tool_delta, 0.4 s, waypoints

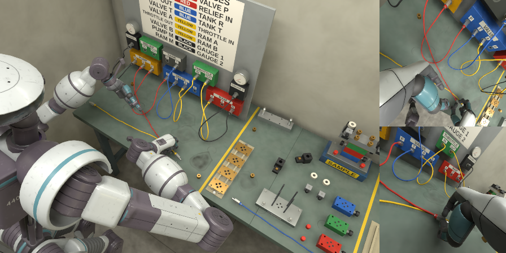R -78 1252 775, 20 97 16, 78 -25 57, 2, tips 24 41 133, 27 71 136, 9 54 82. L -230 1102 925, 66 40 -64, 4 -87 -50, 15, tips 21 -33 153, 23 -83 155, 9 -54 93. Base. Camera 2067, 1 80 59, 100 -2 0

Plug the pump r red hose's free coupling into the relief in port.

R518515450492507488498t501511495i502489494m500500498 L500500500500500500499t500500500i500500500m500500500 B500500500
